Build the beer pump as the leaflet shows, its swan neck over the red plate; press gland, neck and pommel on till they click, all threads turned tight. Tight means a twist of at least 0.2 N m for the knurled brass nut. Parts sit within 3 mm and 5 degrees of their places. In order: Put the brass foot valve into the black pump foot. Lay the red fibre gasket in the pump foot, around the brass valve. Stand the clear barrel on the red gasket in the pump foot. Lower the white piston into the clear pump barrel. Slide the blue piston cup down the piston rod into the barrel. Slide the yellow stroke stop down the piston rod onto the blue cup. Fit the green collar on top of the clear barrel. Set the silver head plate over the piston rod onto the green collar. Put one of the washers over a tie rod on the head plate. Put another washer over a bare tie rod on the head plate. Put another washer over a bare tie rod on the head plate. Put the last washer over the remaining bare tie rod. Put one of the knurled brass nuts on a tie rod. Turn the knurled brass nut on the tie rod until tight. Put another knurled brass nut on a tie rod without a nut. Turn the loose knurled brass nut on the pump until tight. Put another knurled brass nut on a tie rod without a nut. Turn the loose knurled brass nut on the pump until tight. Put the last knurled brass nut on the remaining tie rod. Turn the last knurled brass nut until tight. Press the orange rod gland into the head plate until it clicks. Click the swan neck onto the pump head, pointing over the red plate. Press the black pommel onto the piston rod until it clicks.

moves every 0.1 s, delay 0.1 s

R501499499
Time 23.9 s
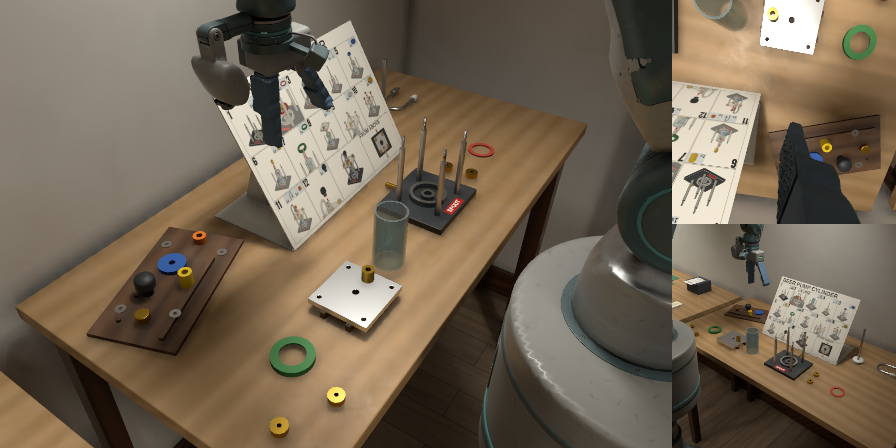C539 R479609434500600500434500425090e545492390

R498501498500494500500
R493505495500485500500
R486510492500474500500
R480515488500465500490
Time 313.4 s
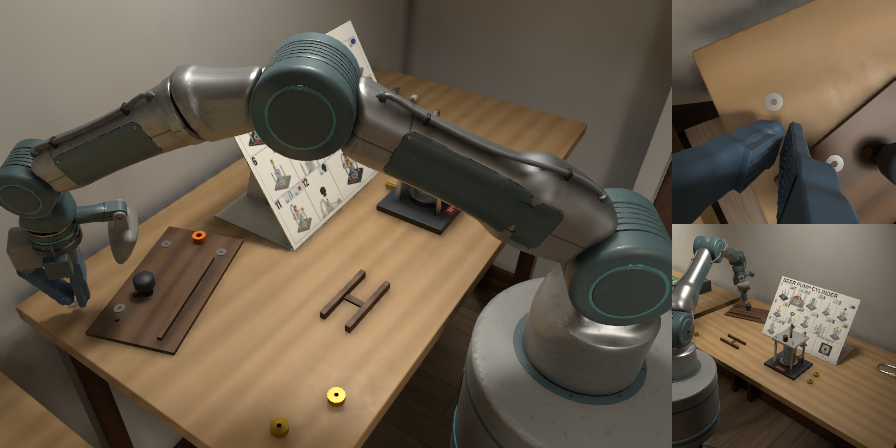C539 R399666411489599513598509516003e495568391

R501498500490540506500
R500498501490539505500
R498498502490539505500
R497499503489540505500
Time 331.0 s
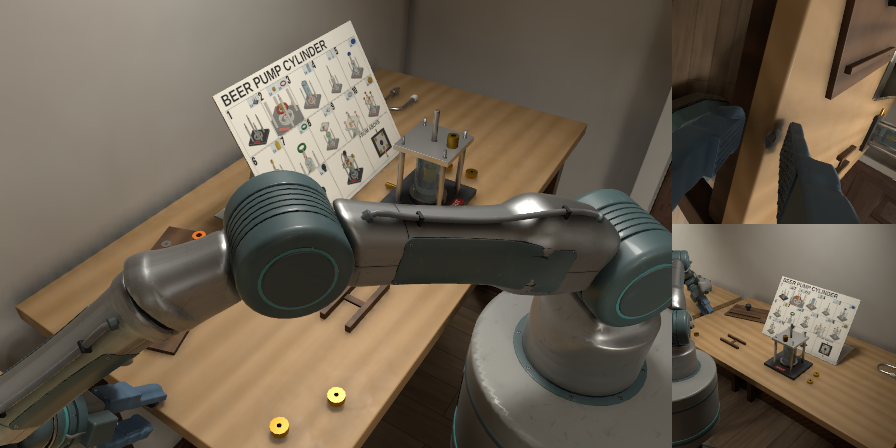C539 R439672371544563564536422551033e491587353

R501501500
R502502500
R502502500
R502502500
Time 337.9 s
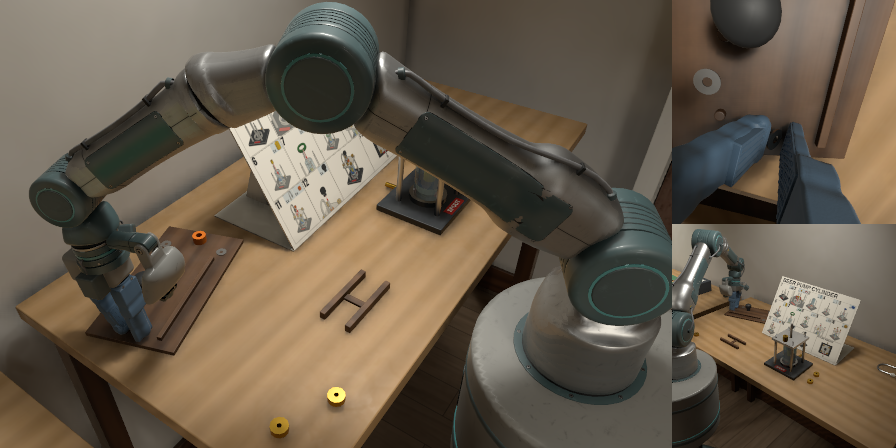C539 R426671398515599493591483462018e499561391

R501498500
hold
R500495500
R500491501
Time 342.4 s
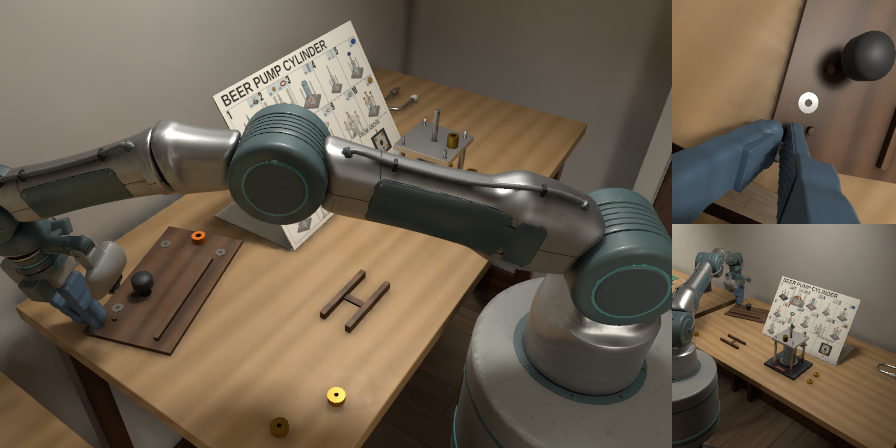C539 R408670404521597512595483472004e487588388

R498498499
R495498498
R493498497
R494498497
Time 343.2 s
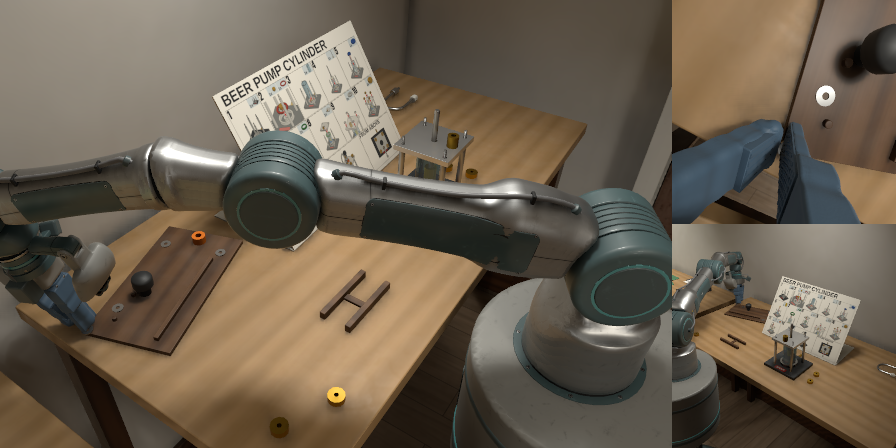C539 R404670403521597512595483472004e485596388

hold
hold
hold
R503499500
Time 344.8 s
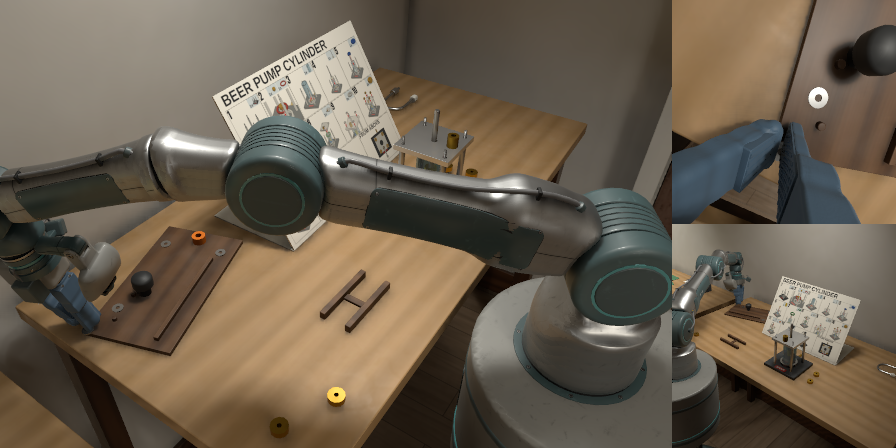C539 R405670403521597512594483472004e485593388

hold
hold
hold
R502499501
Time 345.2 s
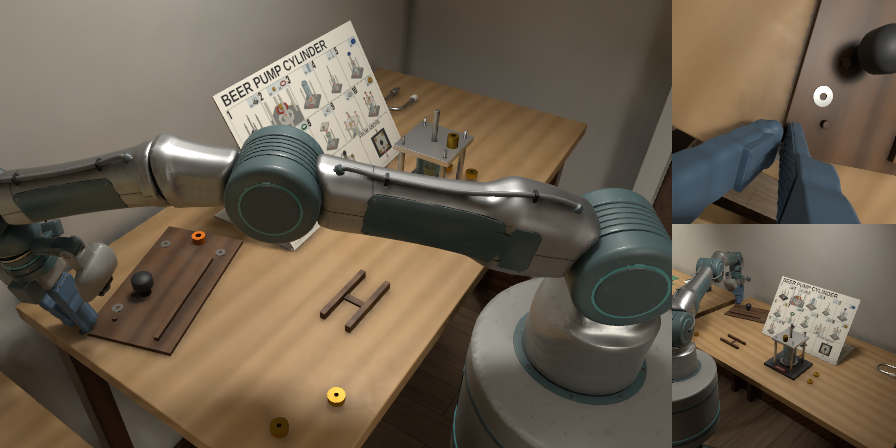C539 R404670403521597512595483472004e485595388

R501499501
hold
hold
hold
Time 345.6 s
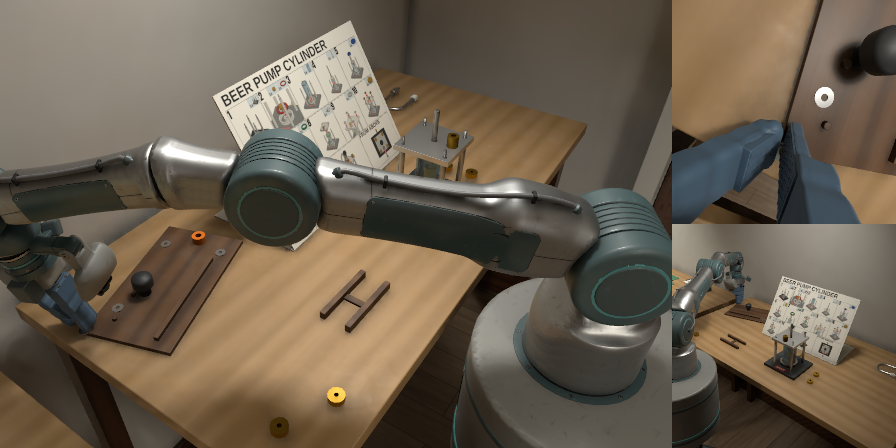C539 R404670403521597512595483472004e485596388

R502495500
R502492499500501501500
R502490497499508502500
R502490495497516504510
R500492492496526506500
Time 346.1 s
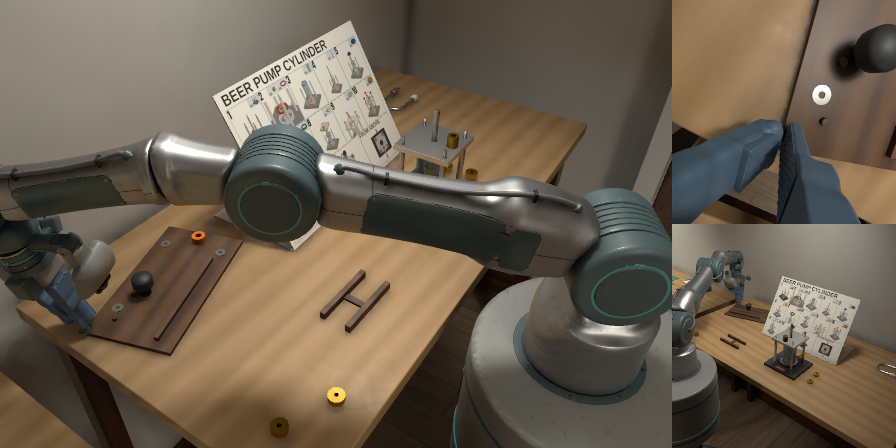C539 R404668402520598509592485465004e486593389

R500493490495533507517
R499496488493536506500
R499498488492535504500
R500500491493529502500
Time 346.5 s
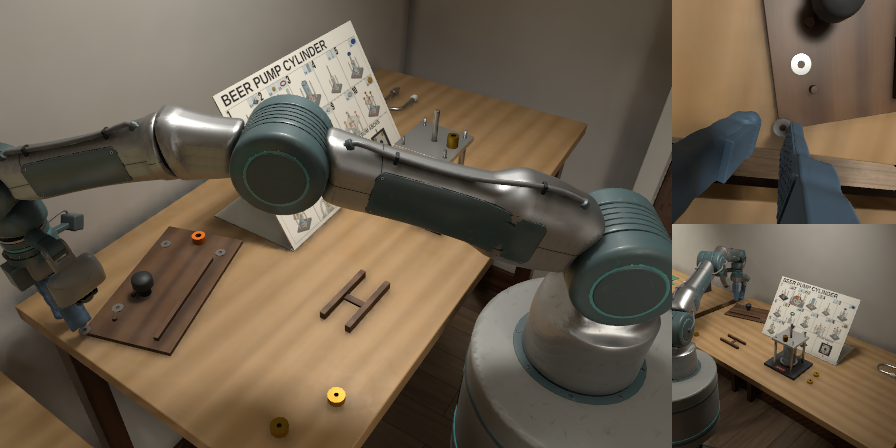C539 R403666398512599494568487428021e488584392

R500499493495521501500
R501498496497511501500
hold
hold
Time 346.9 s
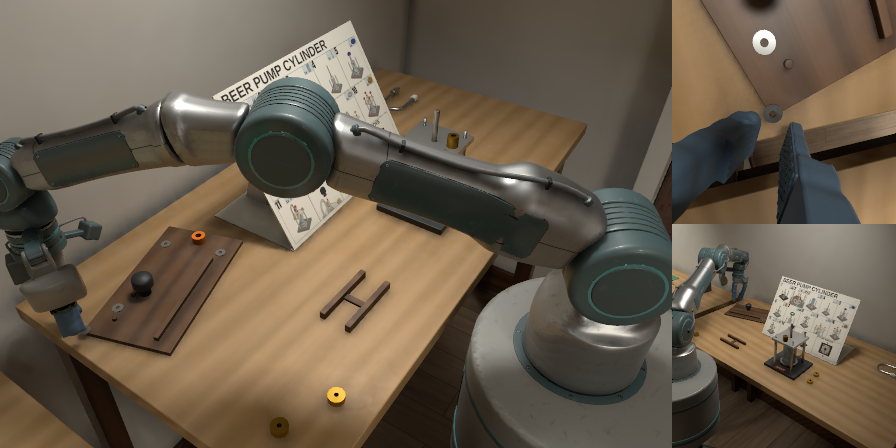C539 R402667396508599485547483414021e489582393

R502502500
R502506500
R502509500
R502510500
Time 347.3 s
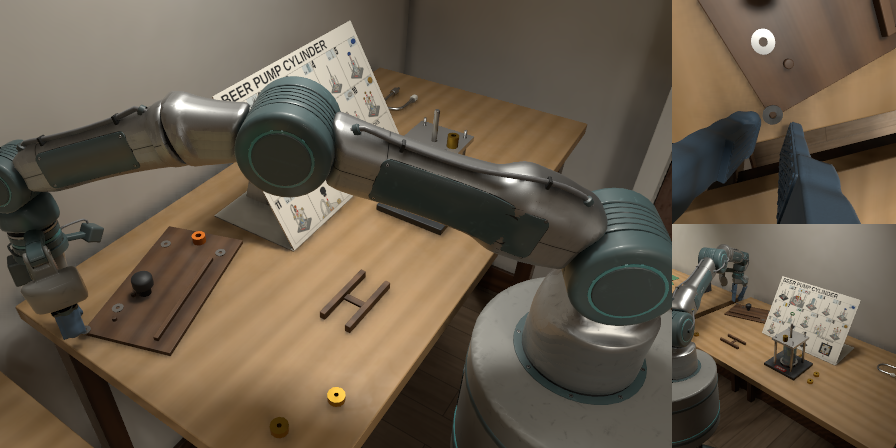C539 R402669396508599485548483414021e489583393

R503508501
R504506502
R503504502
R502504501
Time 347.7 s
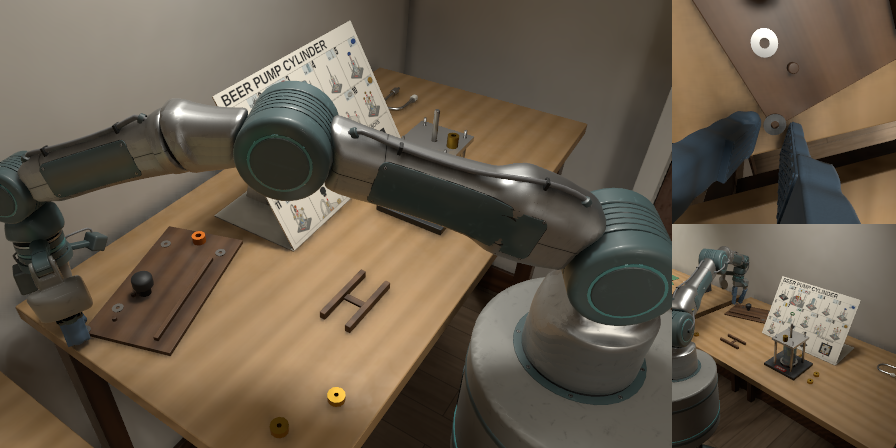C539 R403672396508599485548483414021e489583393

hold
hold
R502500500500500500493
hold
hold
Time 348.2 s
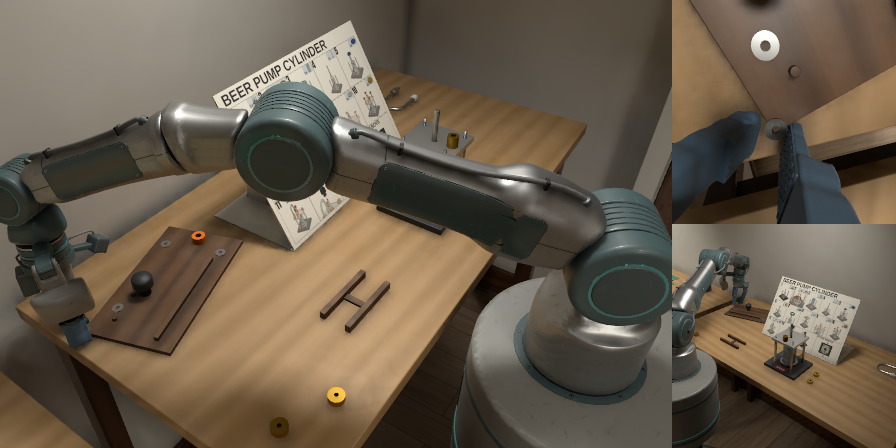C539 R403673396508599485548483414021e489584393

hold
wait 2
R502500500500500500497
hold
hold
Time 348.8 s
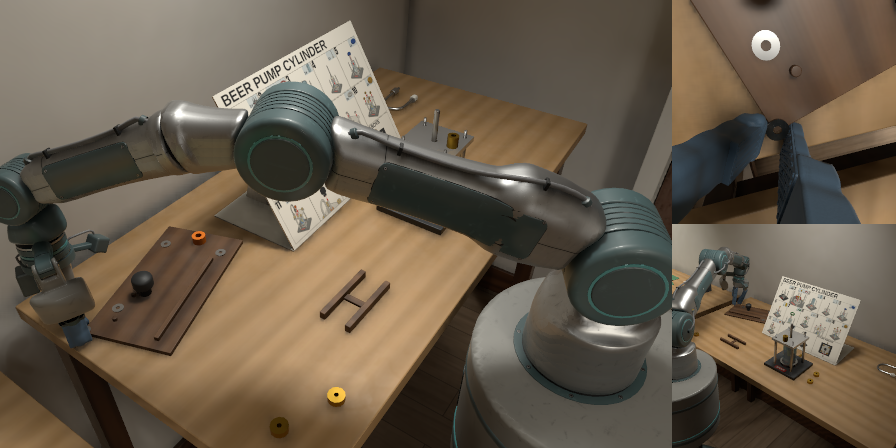C539 R403673396508598485548483414016e489584393

R504489501
R509478505
R519468513
R529467520
R536468525
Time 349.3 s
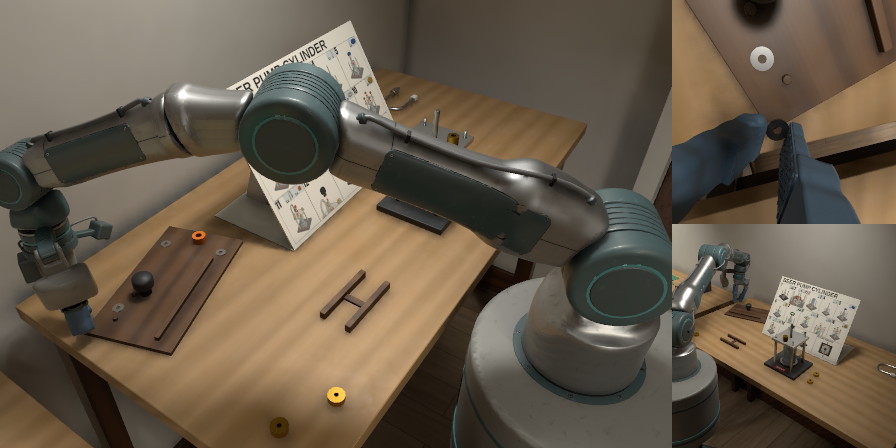C539 R408665400508599485548483414016e494571395

R540470526500501500500
R541473528
R541474529
R542475529
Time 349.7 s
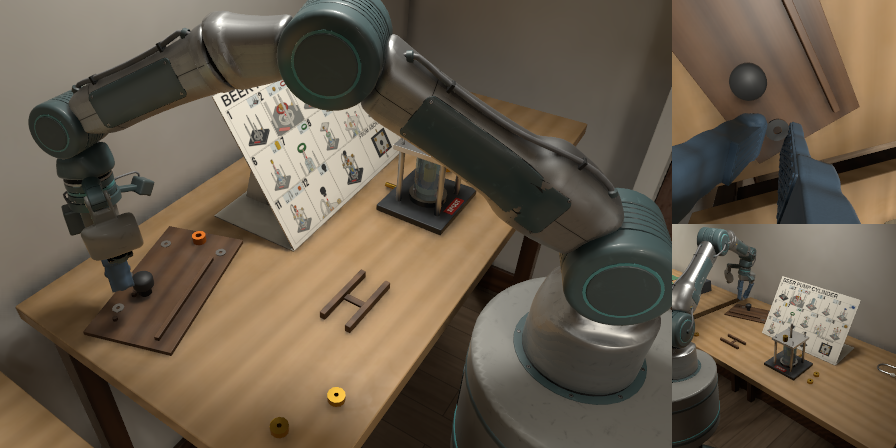C539 R424653411507599485547483413016e507553400

R542475529
R542476529499501499500
R542476529
R542475529
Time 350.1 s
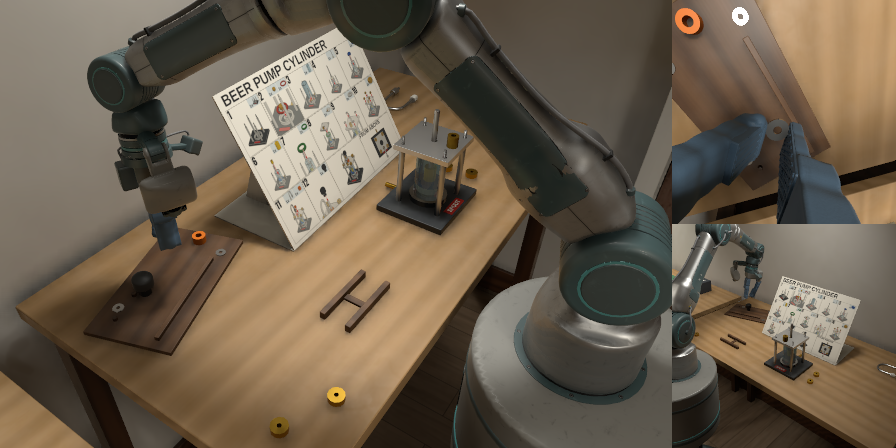C539 R441643423507598484546482413016e520541404

R542475528
R542476529
R542478529
R543481530500501499500
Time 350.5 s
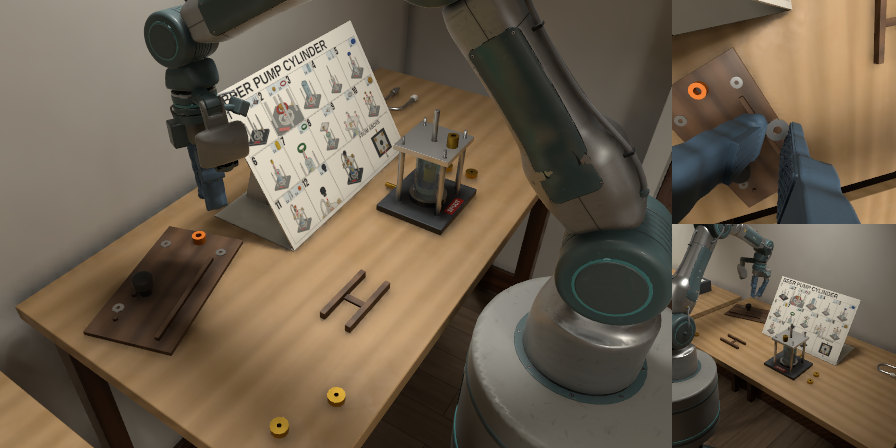C539 R458634436507598484546482413016e533532407

R544486531
R545492531
R545496531
R545498532500501499500
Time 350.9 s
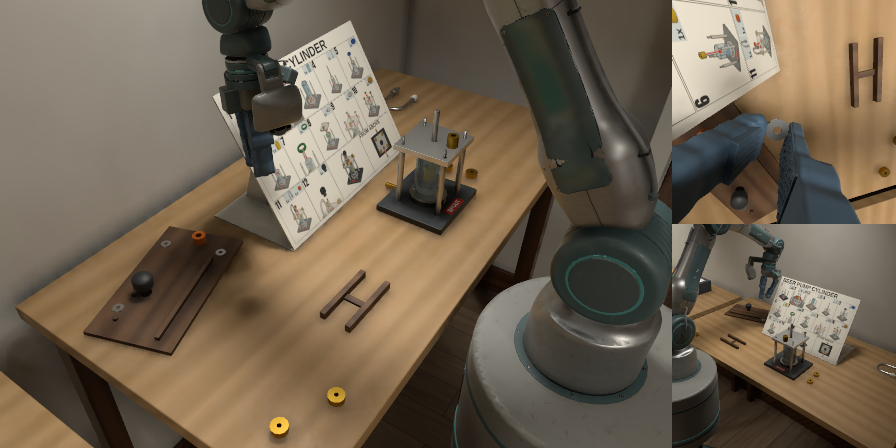C539 R476629449507598483545482413016e544527410

R545498532
R545499531
R546499531500500500500
R545499532
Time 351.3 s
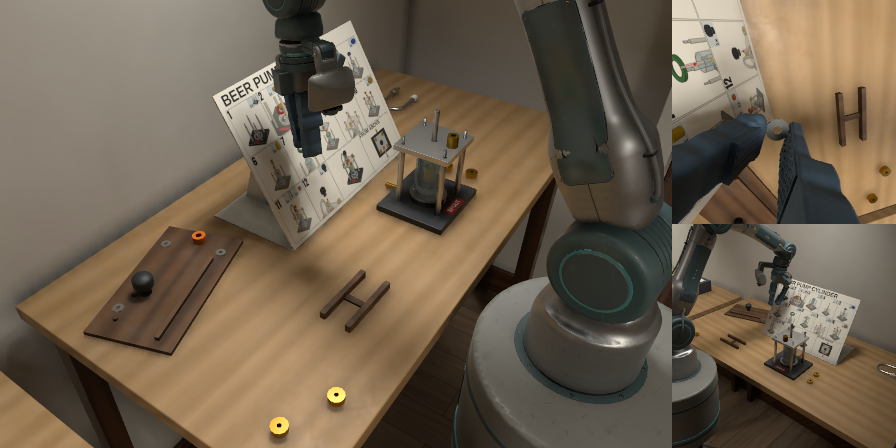C539 R495629462507598482544481412016e552525413

R545499532500501499500
R545499531
R545499531
R545499531
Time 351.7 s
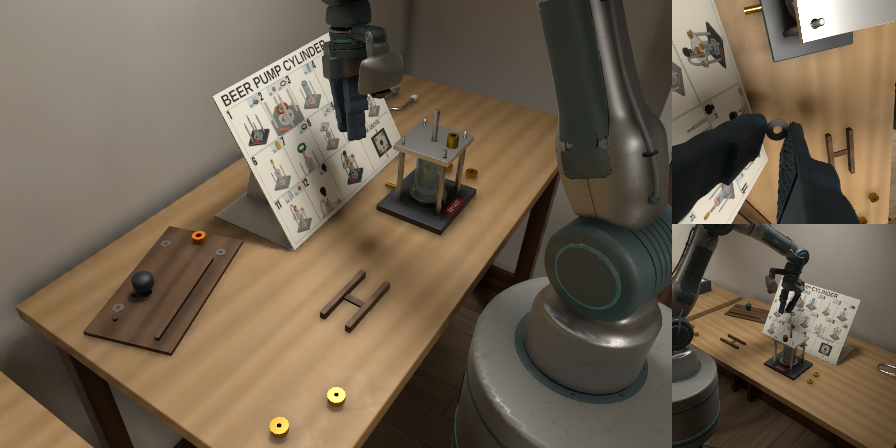C539 R514629476507598482543480412016e559525418

R545499531
R544499530500501499500
R541500528
R533503523
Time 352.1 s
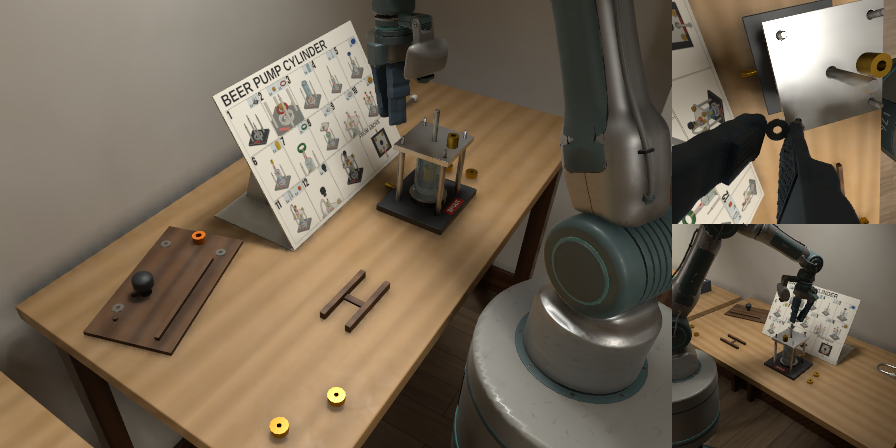C539 R530629488507598481543480412016e564526423

R524505516
R512504507
hold
R500499499
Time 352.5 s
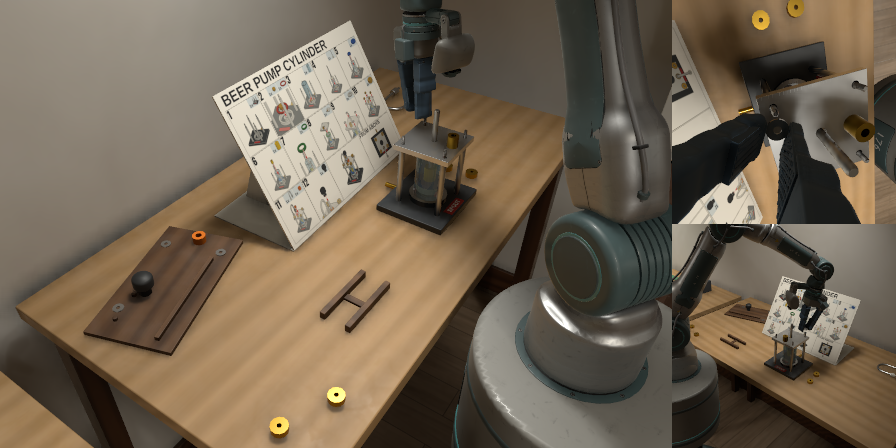C539 R541631495507598481543480412016e567527427

hold
hold
hold
R498499498
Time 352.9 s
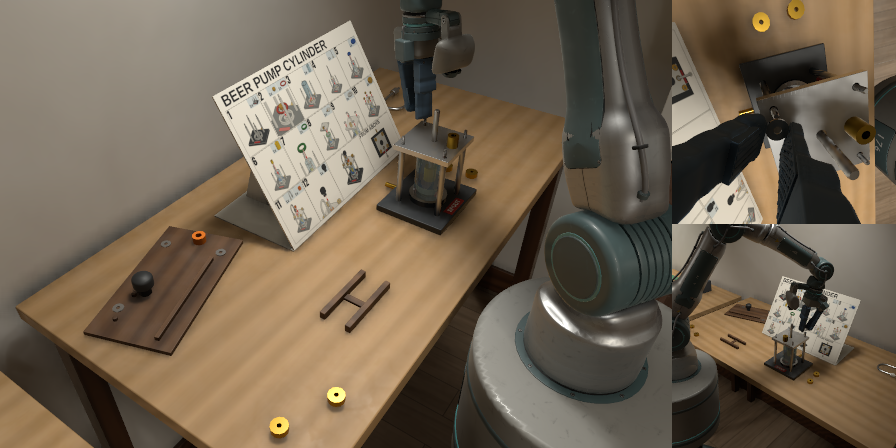C539 R541631495508598481543480412016e567527427

R497499497
hold
hold
hold
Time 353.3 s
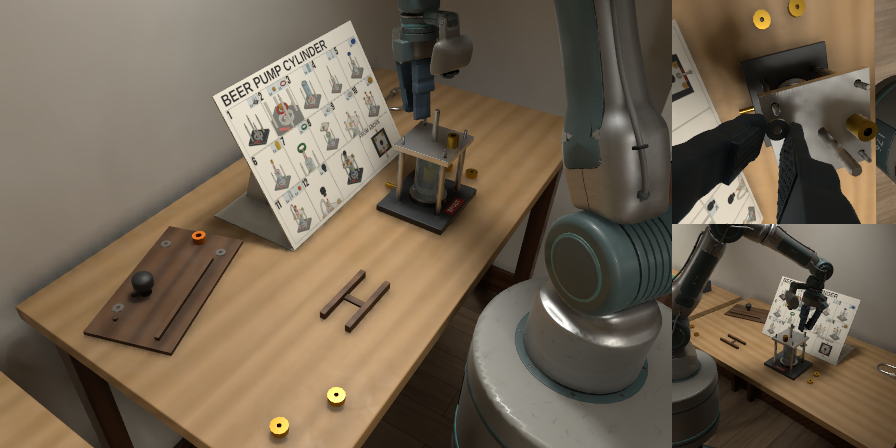C539 R540631495508598481543480412016e566527427

R500499499
R501501499
R502503499
R502503499499500500500
R502503499
R502503500
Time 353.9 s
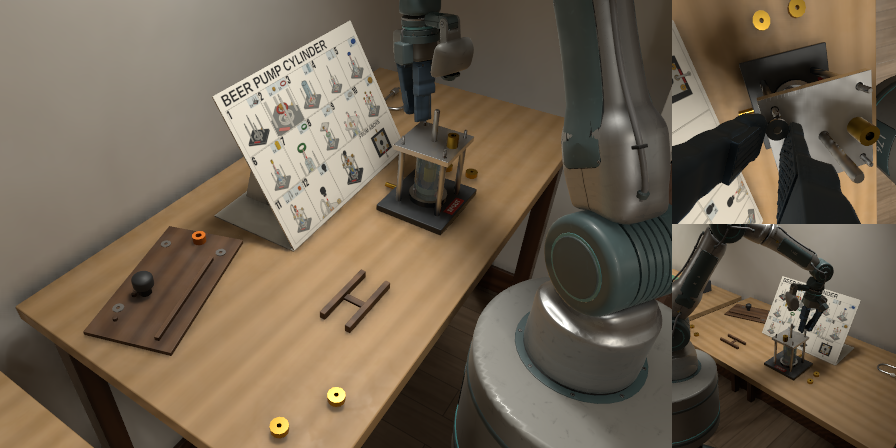C539 R541633495508598481543479412016e566528428

R502503499
R502502499
R502503499
R501504499
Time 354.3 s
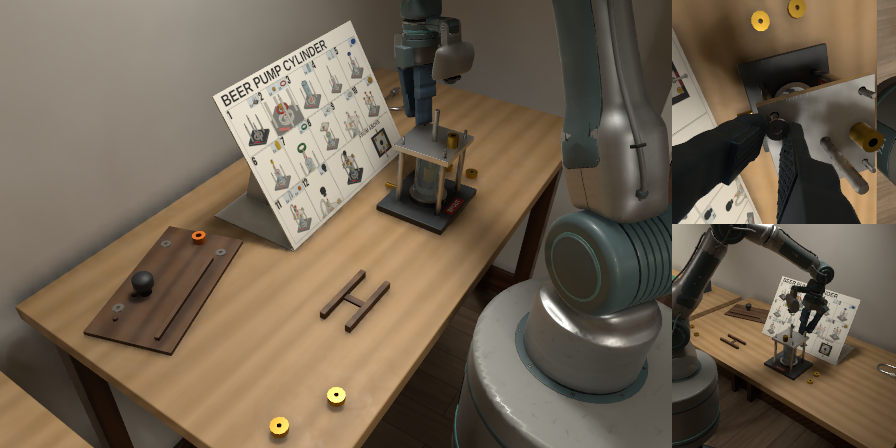C539 R541635496508598480543479412016e566528429

R501504499
R500504499
hold
R501501498
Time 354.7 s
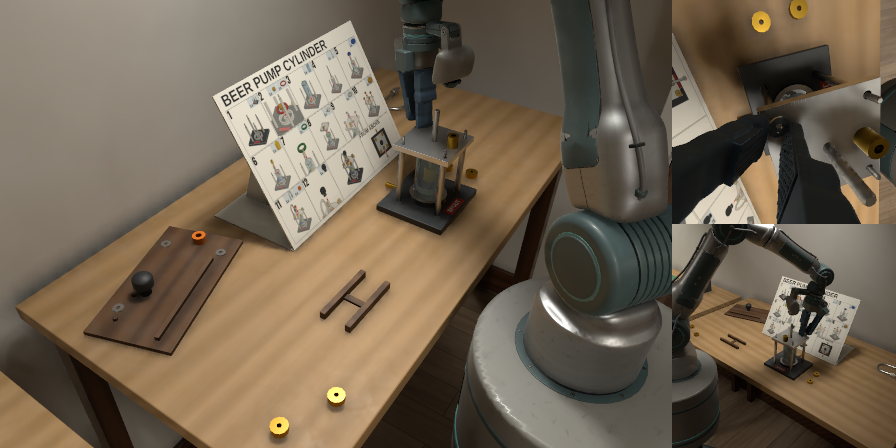C539 R541637496508598481543479412013e566529430

hold
hold
hold
R500499498500500500507
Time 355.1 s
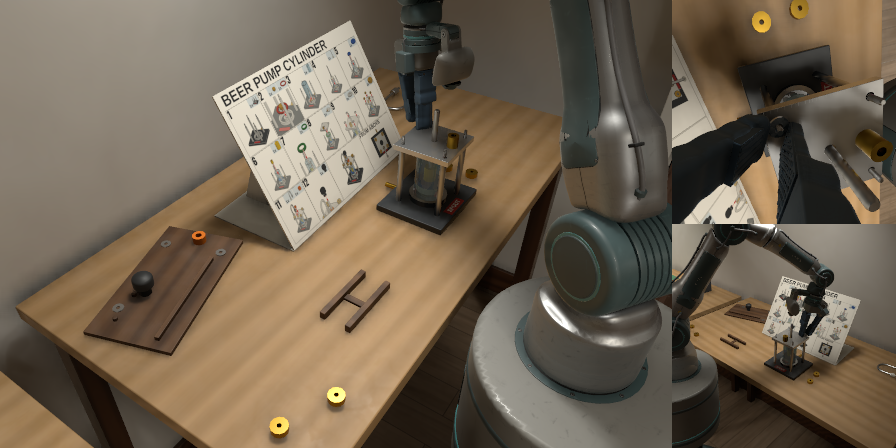C539 R542637496508598481543479412014e566529430

hold
hold
hold
R500498498
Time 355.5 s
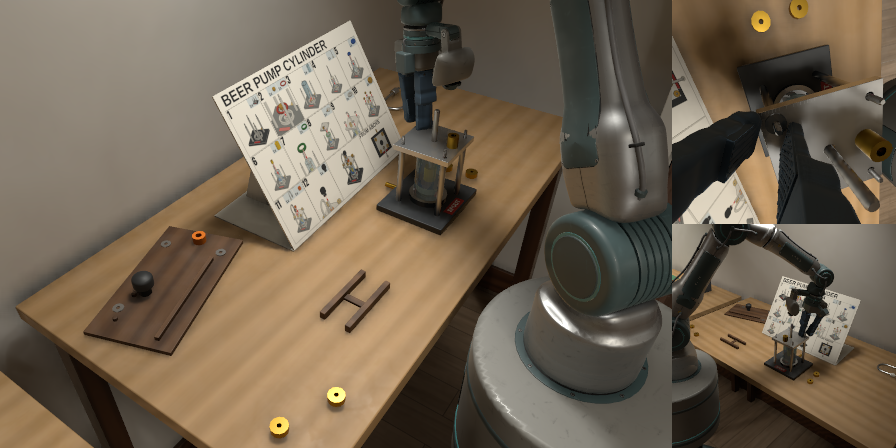C539 R542637496508598480543479412021e566529430

hold
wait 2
R499487498
R496476496500499501500
R487475489501497501500
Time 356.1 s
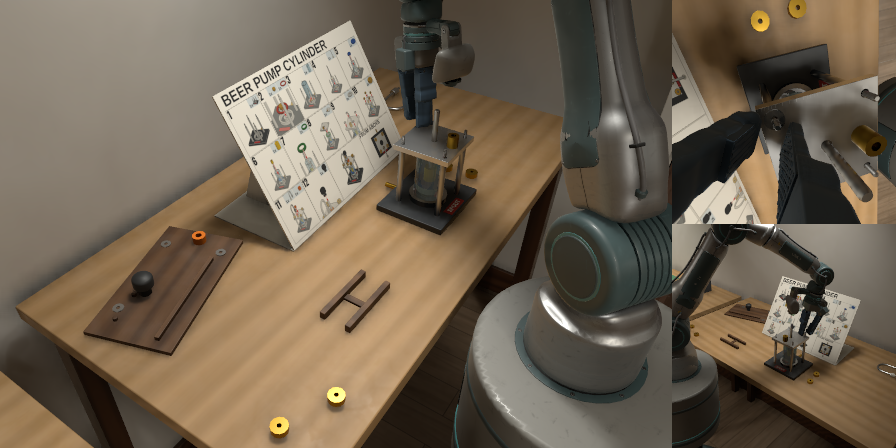C539 R541634495508598480543479412021e566529429

R477483482502494500500
R465491475503491500500
R458495471503488501500
R454497468503487501500
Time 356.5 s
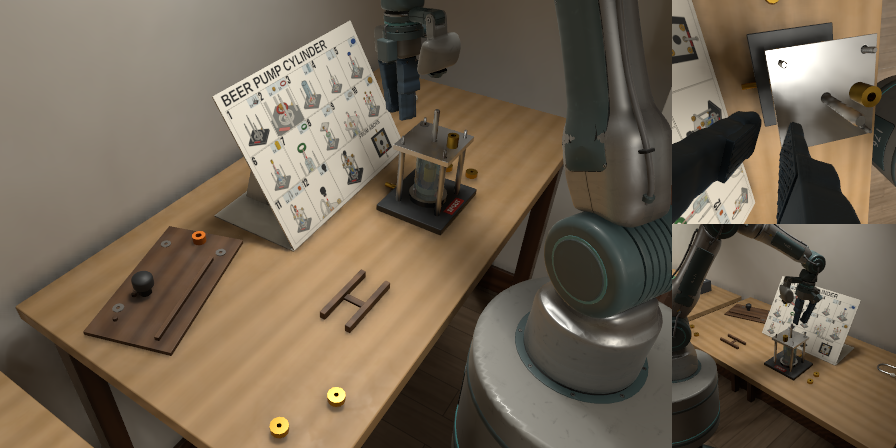C539 R528628486509598485554483417021e563525420

R454498467503488500496
R453498467503488500500
R454498468503487500494
R454498468503487501500
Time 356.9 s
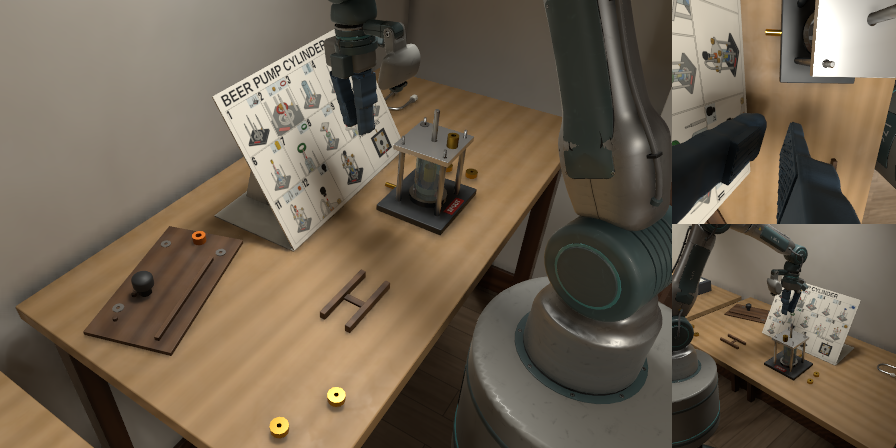C539 R508628473512599492568486428015e556523413

R454498468503488501500
R454498468503488500500
R453498468503488499495
R453498468503487499500
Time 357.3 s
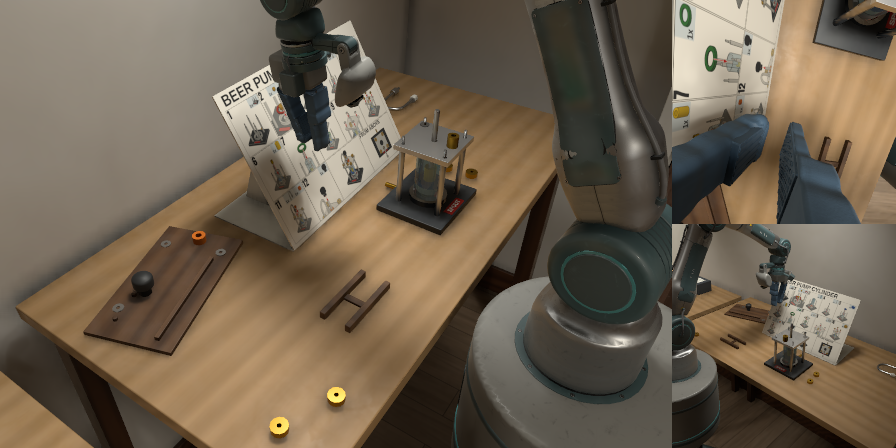C539 R488627459514599499580488441009e548524407

R454499468503487499500
R455502468502488499500
R455507469502488499500
R456514470502488499500
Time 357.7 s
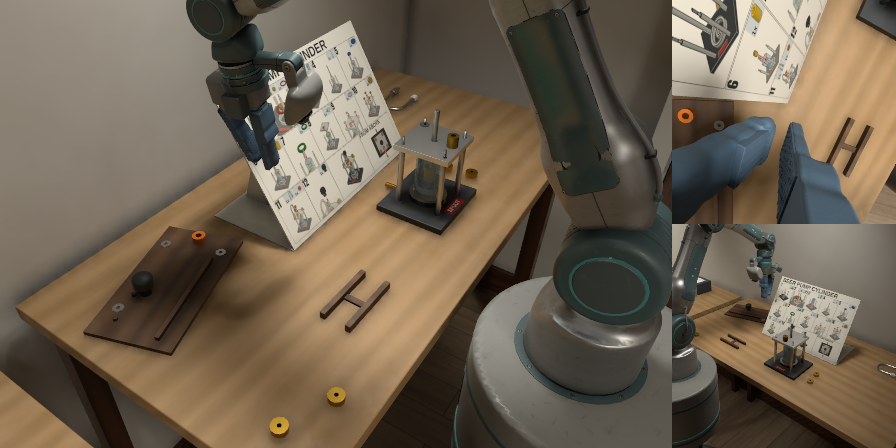C539 R469629446516599506589488456009e537529403

R458519471502488499503
R459522471502489499503
R459522471502489498497
R459522472502489498500
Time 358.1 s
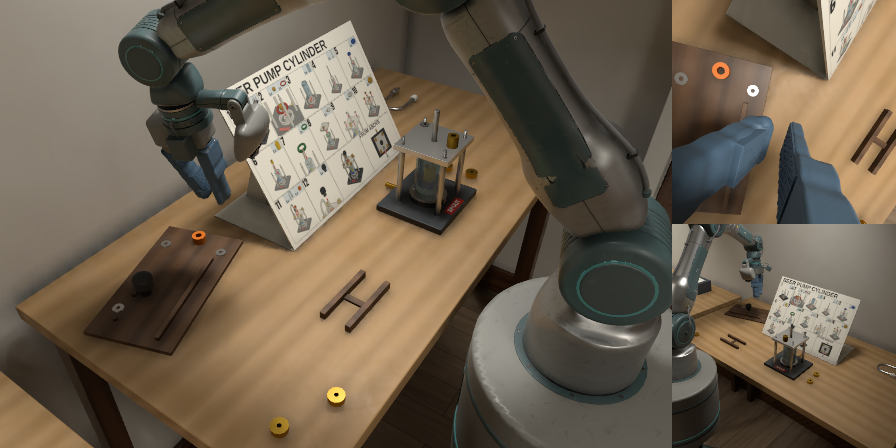C539 R451638434518598512595486471012e523537399

R459523472502488498500
R459523472502489498500
R459522472502489498500
R459522472502489498500
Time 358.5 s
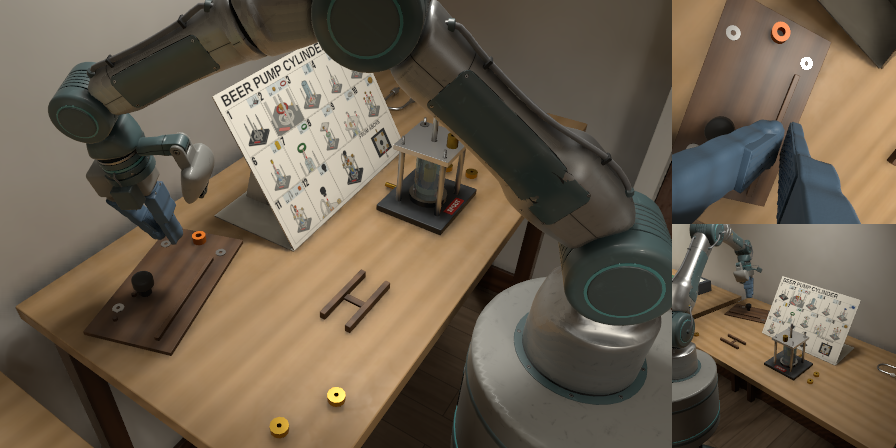C539 R433648422520596518597483486003e507551394

R460523472502489498500
R462526473502489497500
R466528476502490497500
R475528483501493498500
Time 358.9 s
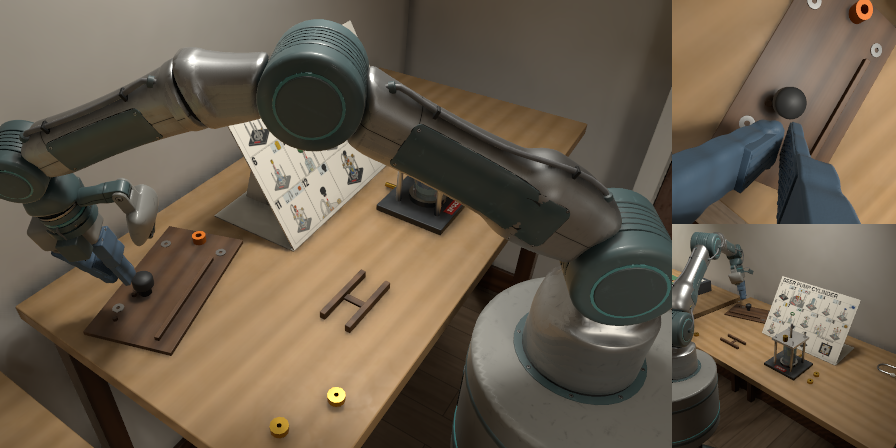C539 R416659410522595524597478501003e494570387

R485523490500496500500
R495512496500498501500
R500503499
hold
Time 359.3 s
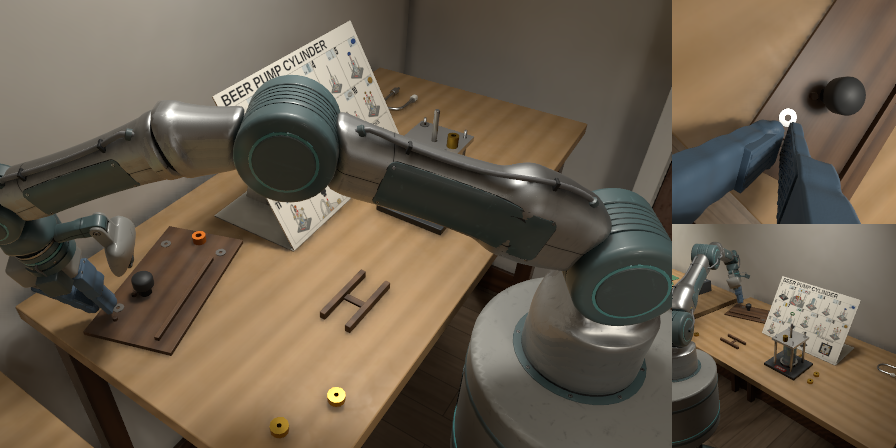C539 R412665407521594526597477505003e490578386

hold
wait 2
R502498501
R503498501
hold
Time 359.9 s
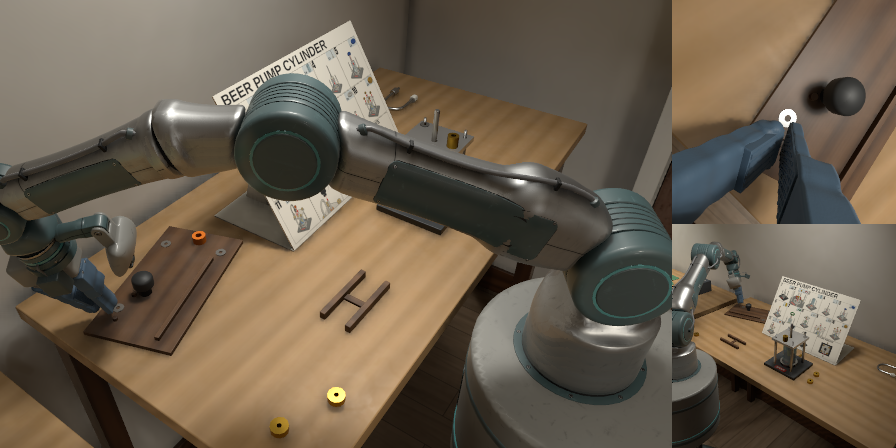C539 R412665408521594525597477504003e490578386

hold
R501498500
hold
R502499503
R502502509500499502500
R502505514500499504500
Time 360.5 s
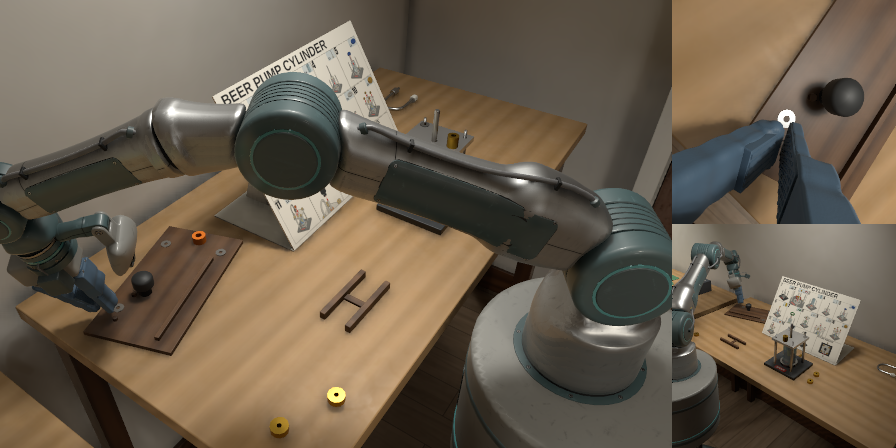C539 R412666409521594526597478505003e491577386

R502506516499499505500
R502506514499499504500
R502506509
R502505503500500501500
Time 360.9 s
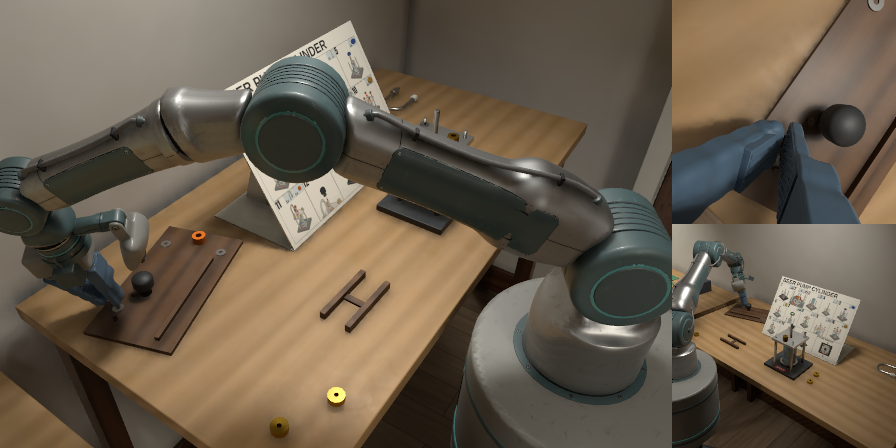C539 R412669415515596525598483506003e492574390

R501502500
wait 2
R502499500
hold
R501499499
R497499495499500500500
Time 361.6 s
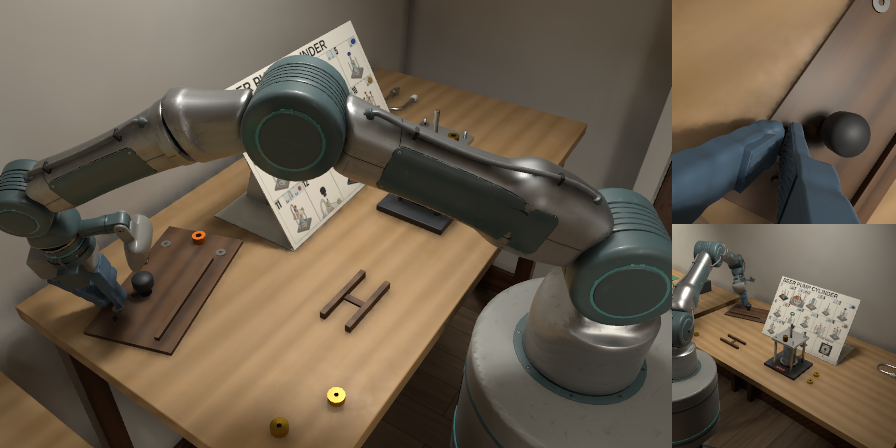C539 R412670415514596525598484506003e492575390

R492500490497500500500
R490499488497503500500
R493499488497507500500
R497499489497511501500
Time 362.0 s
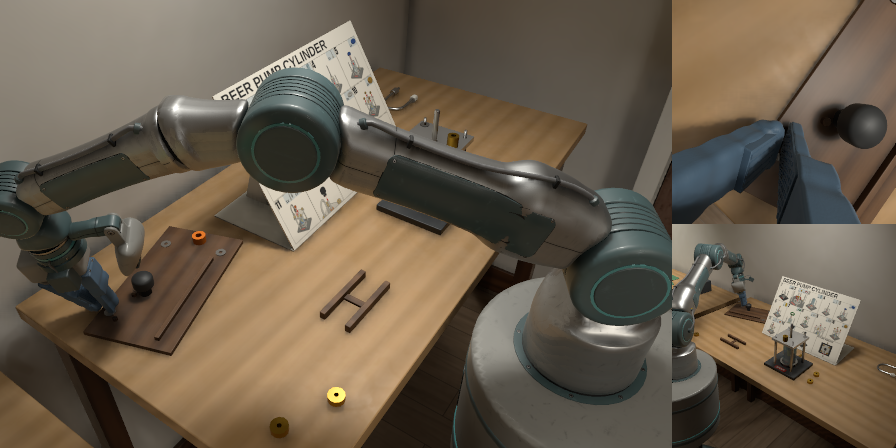C539 R409670411516596521599483504003e489581389

R499499491497514501500
R500499492498515500500
R501499493499516500500
R502499494500514500500
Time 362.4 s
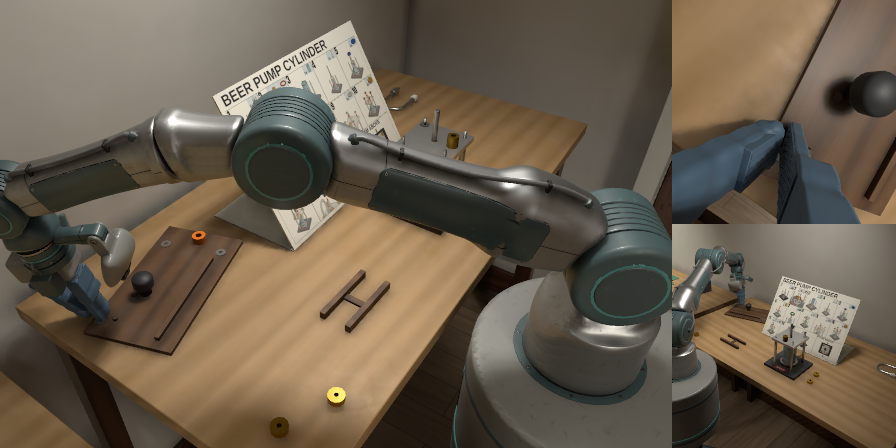C539 R408670407519597515597483485003e488585389

R501499495500511500500
R499499495499507500500
R497499495499504500500
R497499497
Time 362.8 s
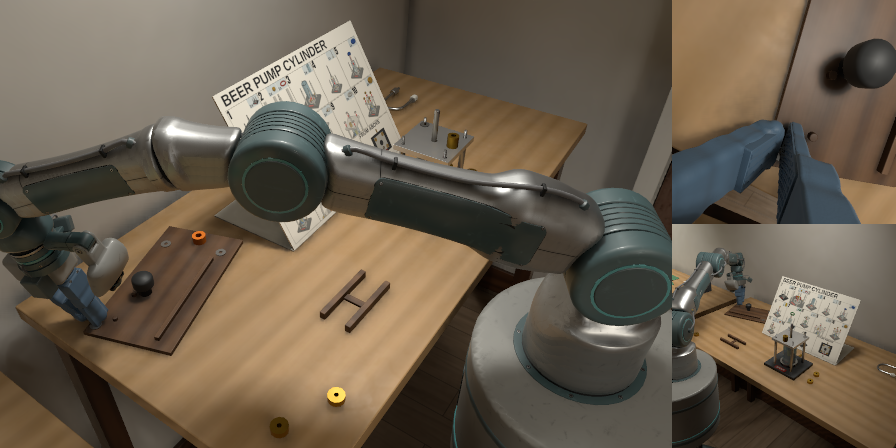C539 R407670405521597511594483471003e486590389

hold
hold
hold
R501499499
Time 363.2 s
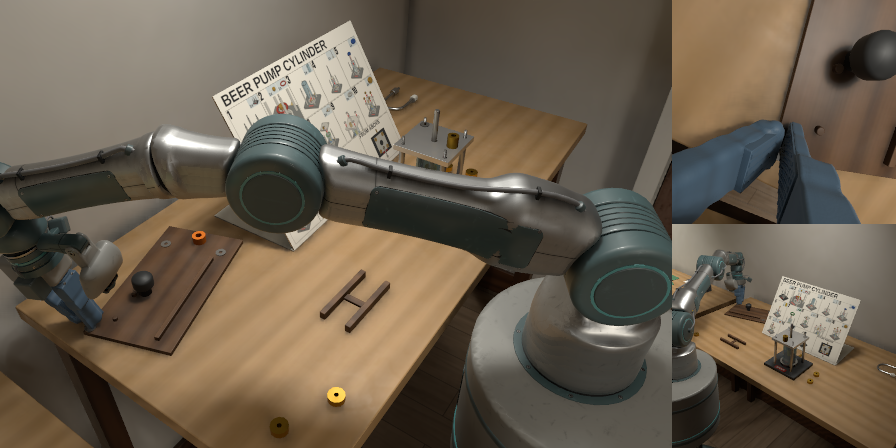C539 R406670404521597511594483470003e486592389

R500499498
R499499497
R498499497
hold
